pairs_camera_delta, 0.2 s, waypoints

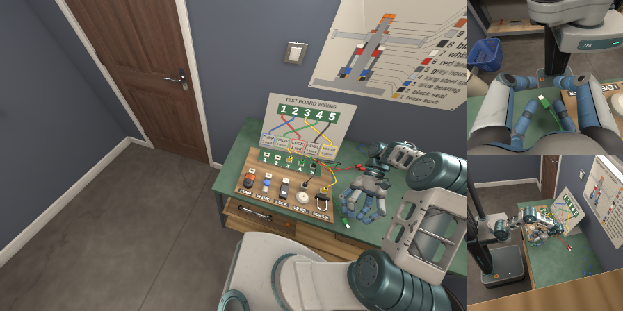R 477 231 608, -38 92 2, -43 -20 88, 51, tips 0 -35 158, 35 0 157, 0 35 157, -35 0 157. Base. Head 20 52. Camera 706, 0 -62 -79

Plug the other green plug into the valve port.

position x=-6 y=+28 z=+16 rotation rx=-1.0 ry=-0.3 rz=-0.4 grip=+2 thumb thumb_x=+0 thumb_y=-1 thumb_z=+0 index index_x=+0 index_y=+0 index_z=+0 middle middle_x=+0 middle_y=+1 middle_z=+0 ring ring_x=-1 ring_y=+0 ring_z=+0 | base forward=+0 left=+0 turn_left=+0.0 | head pan=-0.4 tilt=-0.2
